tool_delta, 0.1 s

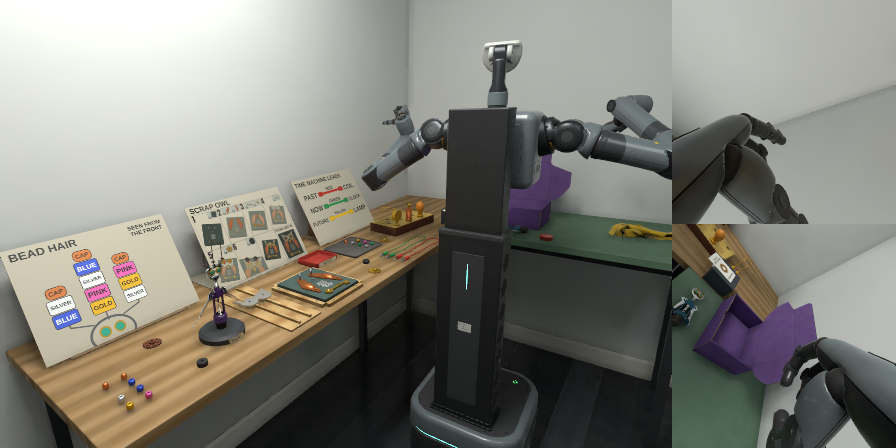R 1039 221 1649, 30 91 29, -54 -9 84, 14, tips 18 25 107, 26 68 109, 6 43 75, -13 40 66. L 282 74 2144, -55 2 84, -74 45 -50, 71, tips 17 13 122, 29 -105 124, 6 -44 75, -13 -40 67. Base. Camera 1378, -1 28 96, 100 4 0

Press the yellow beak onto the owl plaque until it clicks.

R500500500500500500501t500500500i500500500m500500500r500500500 L589503501474543477499t500500500i500500500m500500501r500500501 B500500500
